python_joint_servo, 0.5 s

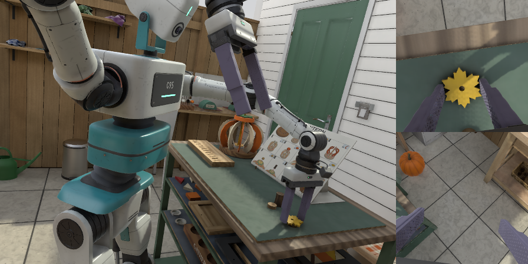R joints 152 51 -112 113 107 -90 66, 441 -252 402, 49 -9 -87, -17 -99 0, 128. L joints 93 8 -115 52 108 -73 -8, 592 98 34, 0 1 -100, -75 -67 -1, 60. Torso joints 404. Base. Camera 503 -783 459, -29 93 -24, 93 33 16
right.servo_j([2.661, 0.894, -1.960, 1.977, 1.871, -1.577, 1.150])
right.gripper.move(0.128)
left.servo_j([1.625, 0.142, -2.016, 0.905, 1.886, -1.271, -0.140])
left.gripper.move(0.060)
torso.move(0.404)
base.move(0.000, 0.000, 0.000)

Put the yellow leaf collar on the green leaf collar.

right.servo_j([2.661, 0.892, -1.960, 1.977, 1.871, -1.577, 1.151])
left.servo_j([1.669, 0.183, -1.998, 0.965, 1.885, -1.301, -0.130])
left.gripper.move(0.050)
